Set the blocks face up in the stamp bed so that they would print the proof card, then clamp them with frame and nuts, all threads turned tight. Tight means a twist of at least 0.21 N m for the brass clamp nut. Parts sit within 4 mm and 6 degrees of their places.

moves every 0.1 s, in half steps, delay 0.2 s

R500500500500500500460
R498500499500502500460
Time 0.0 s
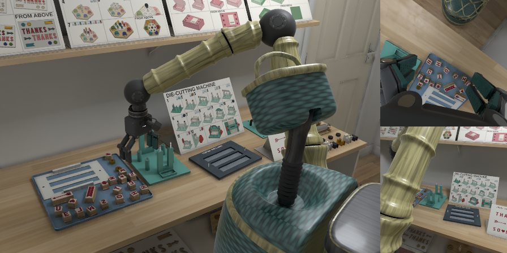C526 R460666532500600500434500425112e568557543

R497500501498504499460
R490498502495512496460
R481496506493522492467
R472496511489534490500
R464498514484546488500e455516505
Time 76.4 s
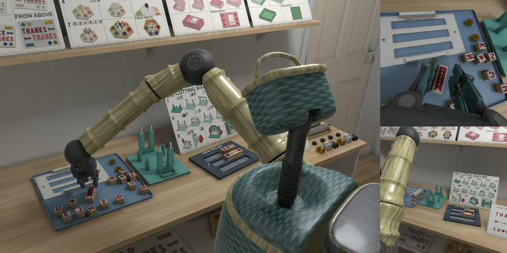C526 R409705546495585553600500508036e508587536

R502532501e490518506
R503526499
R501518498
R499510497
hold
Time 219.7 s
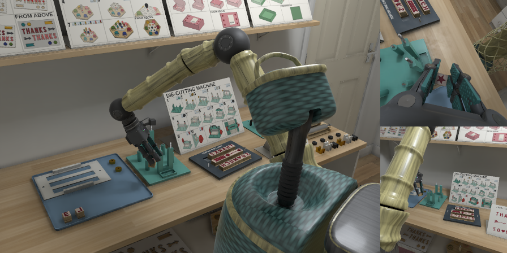C526 R471690567552585493486500401026e535572544

R568500515498566499500e569490527
R565500518498566499500e571490523
R562500523501564498500e572490522
R559500529501564498500
R556498532500564500500
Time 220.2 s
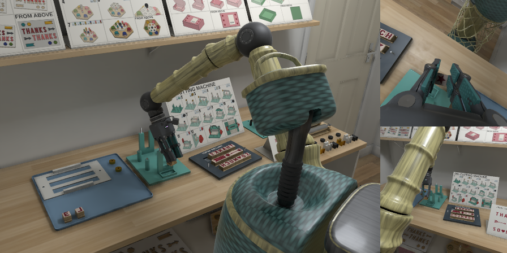C526 R490690570538585463431500428026e553568551

R551500536500564500500
R551498542500564500500
R550500549500564500500
R546500551500564500500e573496506
R543498554501564498500e567498504
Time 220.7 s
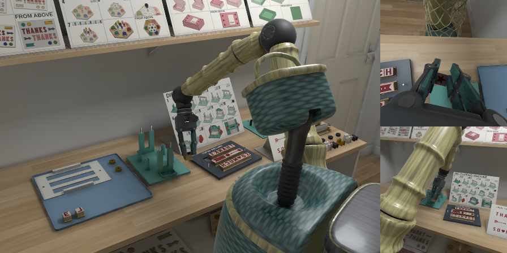C526 R505690581510585448402500481026e573566555

R542498560501564498500e563496499
R539500566502564501500
R537500571502564501500
R536506573501560498500
R530512570501556498500
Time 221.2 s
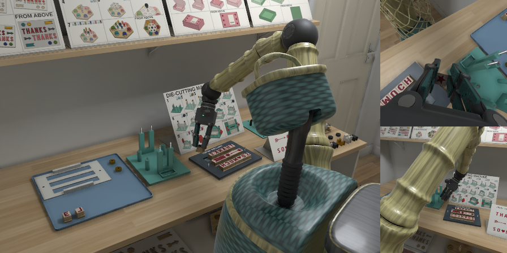C526 R516690597478585451409500541026e591565556

R521530557502546501500
R516544541502532501500
R509552522503518499500
R500550509
R497534501
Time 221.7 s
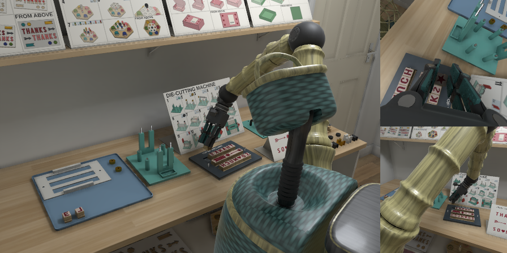C526 R523697613460584464434501575026e597568559

R499516497500500500500
R501506498
hold
hold
hold
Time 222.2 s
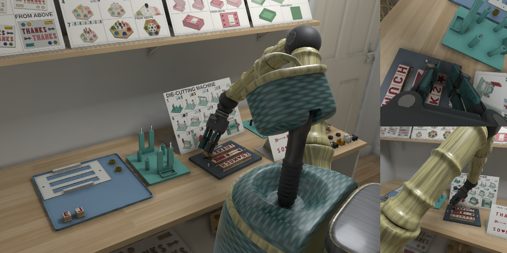C526 R523704614460585465435500576026e596572563

R499498497
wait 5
R498498499
hold
hold
hold
R501506498505500504500
R502512496511500510500
R506518496514500511500
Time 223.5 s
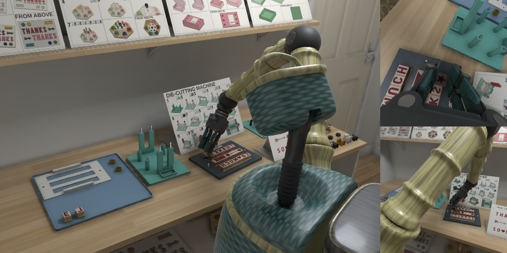C526 R523704614460585465435500576026e596572563

R505520498514500511500
R504522497511500510500
R504518500506500505500
R506510496
R503504495
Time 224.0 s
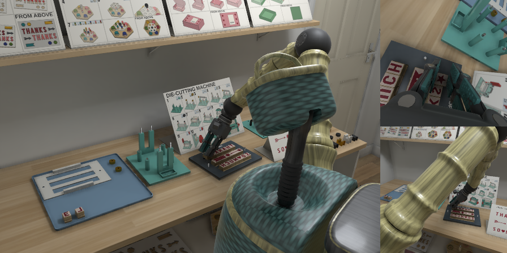C526 R524709613452584474435486575026e606574564

R499504497492502494500
R496508505485500486500
R493510505483500485500
R494506504487500489500
R497502501494500495500
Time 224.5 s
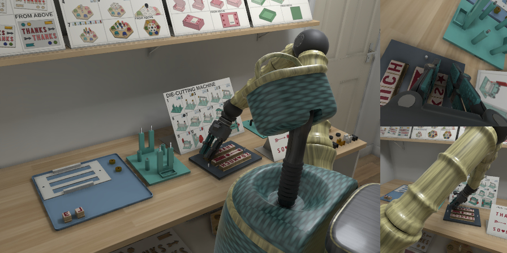C526 R525712613455585471435492576026e602575566

hold
hold
R500500500500500500510
hold
hold
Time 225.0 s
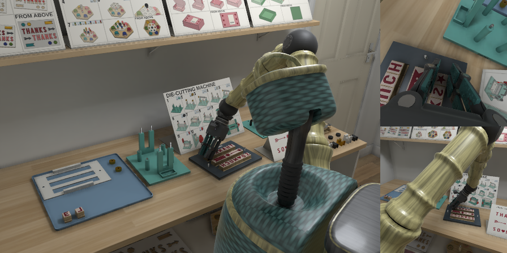C526 R524713614460585465435500576026e596576567

hold
R499498497
hold
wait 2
R500492500e509500500
R500484500
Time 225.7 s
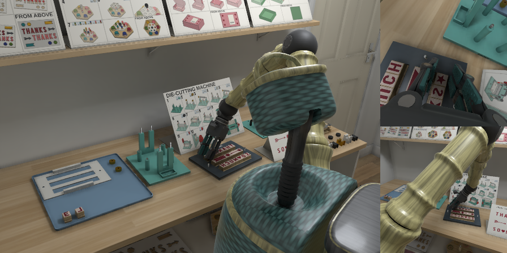C526 R524713614460585465435500576036e595576567

R501470498
R498460495
R489460486503500499500
R480472472504500497488
R465484452503502495500
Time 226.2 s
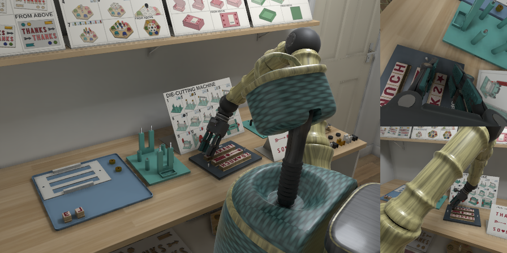C526 R524707614460585465435500576036e597573564

R451494436503502493500
R440498422505502494500
R433498418508502493500
R431496422506502492500
R429498426506502492500
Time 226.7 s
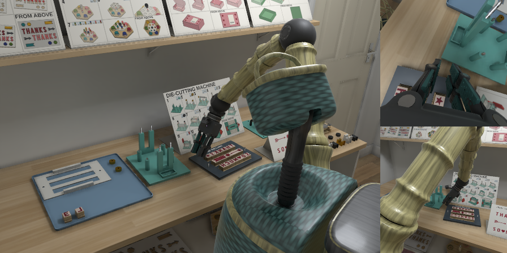C526 R513703600463588469436500577024e588564555

R429500432506502492500
R426498433506502492500e423480452
R423496438506502492500e423484449
R420498441506502492500e417488446
R419500447506504492500
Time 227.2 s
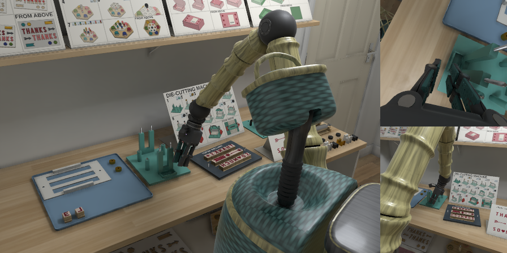C526 R494703580470592476438500578024e567557542

R419500452506504492500
R417498455506502492500
R414498458508502493500
R411500463508502493500
R409498467506502492500
